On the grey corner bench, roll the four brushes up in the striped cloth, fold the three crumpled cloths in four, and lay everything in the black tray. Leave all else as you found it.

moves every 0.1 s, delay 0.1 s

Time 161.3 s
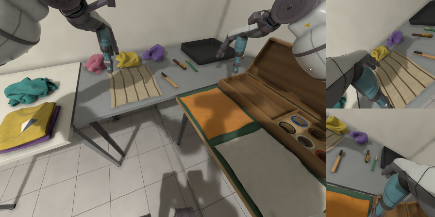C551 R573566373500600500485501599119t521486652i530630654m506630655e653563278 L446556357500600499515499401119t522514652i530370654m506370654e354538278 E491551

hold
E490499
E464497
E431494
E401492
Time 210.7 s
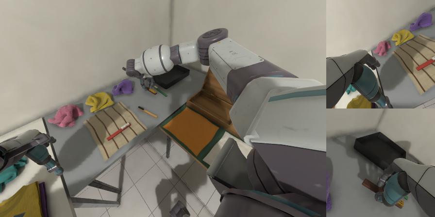C548 R465638432500600501562500579017t522538653i530576654m506575655e551543375 L399602283500600500570500429119t522514652i530370654m506370654e358581170 E455548

R491488477500484500500
R487487470500483500500
R484489463500483500500e509492499
R482490459499483500500e506492499
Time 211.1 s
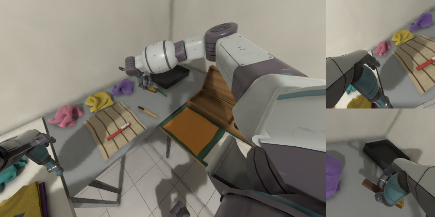C548 R462631423500600501543499590017t522538653i530576654m506575655e557539375 L399602283500600500570500429119t522514652i530370654m506370654e358581170 E455548

R481493455499484500500e501494500
R481495454499484500500e500496500
R481496455499483500500e498498500
R480495458500483500500e495497500
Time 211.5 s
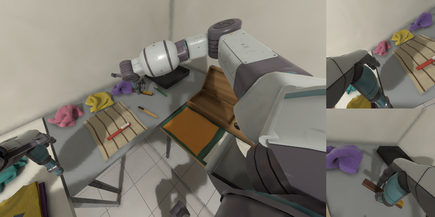C548 R454628404500600501520499598017t522538653i530576654m506575655e558537375 L399602283500600500570500429119t522514652i530370654m506370654e359581170 E455548

R483501459500484500500e495500501
R482500462499485500500e494498501
R481501462499485500500e491498501
R479499462500486500500t499510498
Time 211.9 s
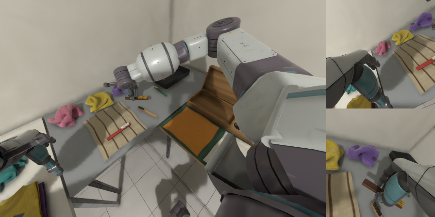C548 R445627385500600501493499600017t522538653i530576654m506575655e555535375 L399601283500600500570500429119t522514652i530370654m506370654e358581170 E455548

R481503460499486500500
R479503459499485500500e485500501
R479504460499485500500e480500500
R479504460500486500500e478501500
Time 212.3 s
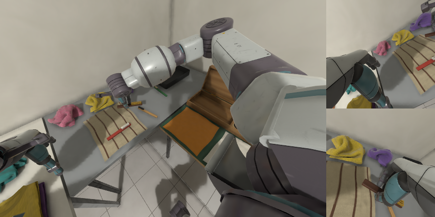C548 R438628370500600501474499597017t521538653i530575654m506575655e549536375 L399602283500600500570500429119t522514652i530370654m506370654e358581170 E455548

R480506461499486500500e480503500
R481506463500486500500e481503500
R484507466500486500500e484503500
R485508468499485501500e485503499
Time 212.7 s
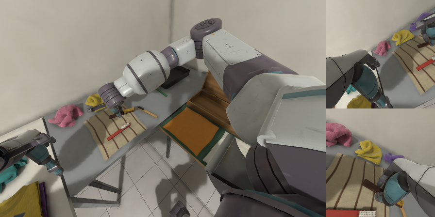C548 R429630353500600501455499589017t521538653i530575654m506575655e540537375 L399602283500600500570500429119t522514652i530370654m506370654e359581170 E455548

R487509472499485501500
R490510476500486500500
R494513482500489500500
R496517487499492500500
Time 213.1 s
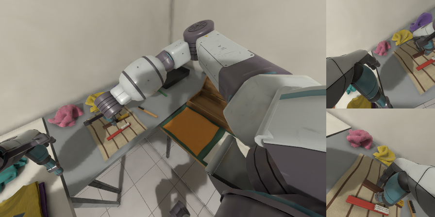C548 R423634341500600501437499577017t521538653i530575654m506575655e534538375 L399602283500600500570500429119t522514652i530370654m506370654e359581170 E455548

R498518492499495501500e496508499
R499515495500497501500
R500509498
hold
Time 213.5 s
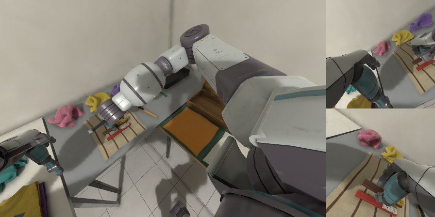C548 R422641337500600501430499571017t521538653i530575654m506575655e532542375 L399602283500600500570500429119t522514652i530370654m506370654e358581170 E455548

hold
hold
R500500500
R500502500
R500505500499500500500
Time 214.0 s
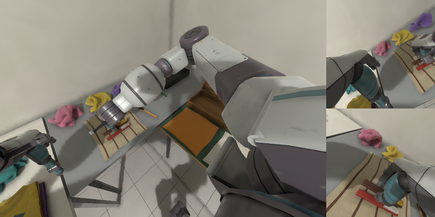C548 R422642337500600501430499571017t521538653i530575654m506575655e532543375 L399602283500600500570500429119t522514652i530370654m506370654e358581170 E455548

R500506501
R500505501
R500505501
R500505500500499499500
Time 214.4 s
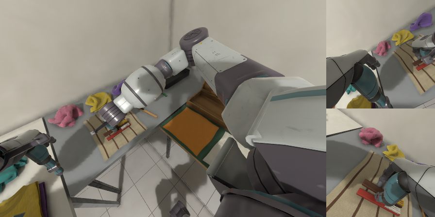C548 R422644337500600500430500571017t521538653i530575654m506575655e532544375 L399602283500600500570500429119t522514652i530370654m506370654e358581170 E455548

R500504500
R500501500500500500500
R500500500
hold
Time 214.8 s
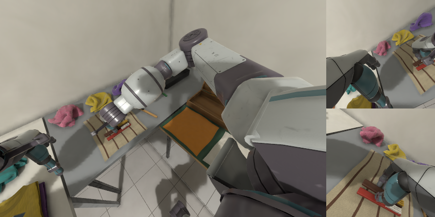C548 R422645337500600500429500571017t521538653i530575654m506575655e532545375 L399602283500600500570500429119t522514652i530370654m506370654e359581170 E455548

Rt500508498i500496499
Rt500503500i500499500m500499500
Rt500499500i500501500m500501500
hold
Rt500498500i500502500m500503500
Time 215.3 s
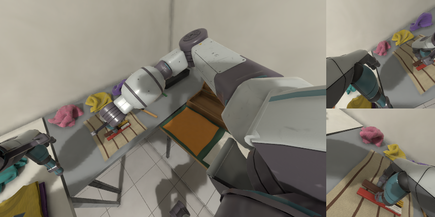C548 R422645337500600500429500571017t521538654i530576654m506575655e532545375 L399602283500600500570500429119t522514652i530370654m506370654e359581170 E455548

Rt500496500i500505500m500506500
Rt500494500i500507500m500507500
Rt500492500i500507501m500507500
Rt500493500
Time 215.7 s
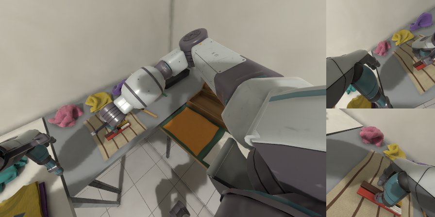C548 R422645337500600500429500571029t521533653i530582654m506582655e532545375 L399602283500600500570500429119t522514652i530370654m506370654e359581170 E455548

Rt500498500i500502500
Rt500501500
hold
hold
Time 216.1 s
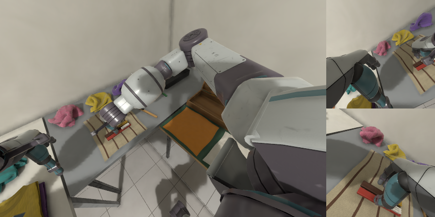C548 R422645337500600500429500571036t521529653i530585655m506586655e532545375 L399602283500600500570500429119t522514652i530370654m506370654e359581170 E455548

R500490500500501500500
R500480501500503500500e502488501
R500473503500505500500t500501500e502483501
R502473505500507500500e501484500
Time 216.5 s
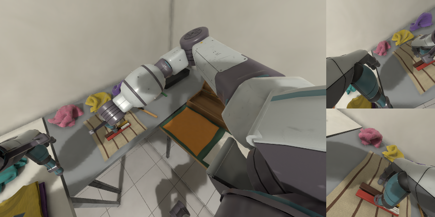C548 R422641337500600500431500572035t521530653i530585655m506586655e532543375 L399602283500600500570500429119t522514652i530370654m506370654e359581170 E455548

R504478509500510500500
R506485513500512499500
R510489519500514499500
R514491524500514500500
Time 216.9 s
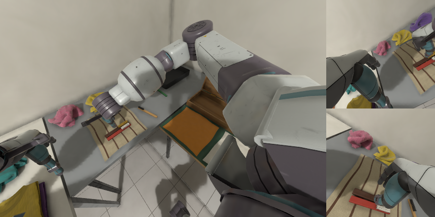C548 R424632341500600500442500581034t521531653i530585655m506586655e534538375 L399602283500600500570500429119t522514652i530370654m506370654e358581170 E455548

R517492529500514500500e517495501
R520492533500514499500e519493501
R522492536500515499500e523495501
R524494539501515500500e524497500
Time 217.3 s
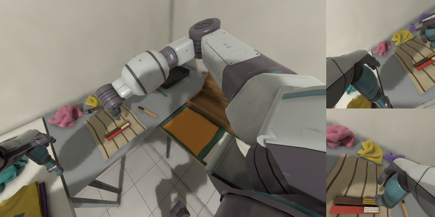C548 R431628353500600499460501592034t521531653i530585655m506586655e541536375 L399602283500600500570500429119t522514652i530370654m506370654e358581170 E455548

R525494541501514500500e527496500
R526496541500514499500e525498499
R527496542500514499500e524500498
R527496542501514500500e525499498
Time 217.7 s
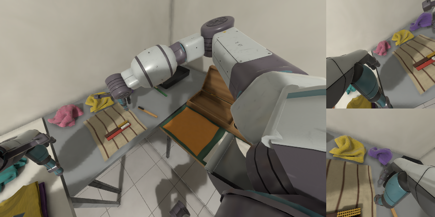C548 R443625372500600499483501599034t521531653i530585655m506586655e555535375 L399602283500600500570500429119t522514652i530370654m506370654e359581170 E455548

R527499539501514500500e521500498
R526499538500514500500e519499498
R524498536500515500500
R524500533500515499500
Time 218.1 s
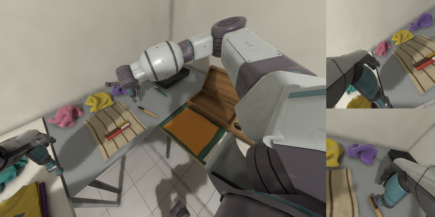C548 R453624387499600499501501600034t521531653i530585655m506586655e562535374 L399601283500600500570500429119t522514652i530370654m506370654e358581170 E455548

R523500531501515499500
R523503531501515499500e506501499
R523505531500515500500e505500499
R523505530500515500500e505501499
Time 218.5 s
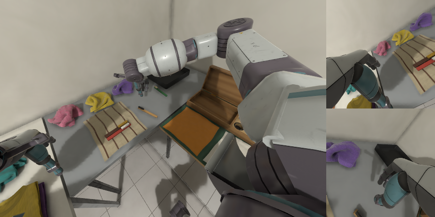C548 R464624402500600499526501597034t521531653i530585655m506586655e568535373 L399601283500600500570500429119t522514652i530370654m506370654e358581170 E455548

R524506530501515499500e504504499
R524508530501515499500e504504499
R523509530500515500500e504504499
R524511530500515500500e501505500
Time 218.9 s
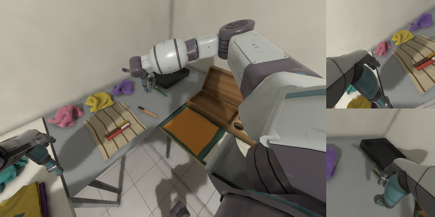C548 R474628415500600499547501588034t521531653i530585655m506586655e569538373 L399602283500600500570500429119t522514652i530370654m506370654e358581170 E455548

R524511530501515500500e501505500
R524511529501515499500e500506500
R522510526500513499500e499505500
R518510521500511500500e499504500
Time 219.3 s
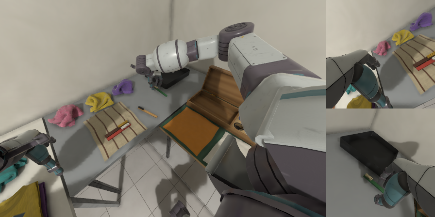C548 R485633427500600499565501576034t521531653i530585655m506586655e569540373 L399602283500600500570500429119t522514652i530370654m506370654e358581170 E455548

R514507516501508500500
R510505511501506500500
R505503506
hold
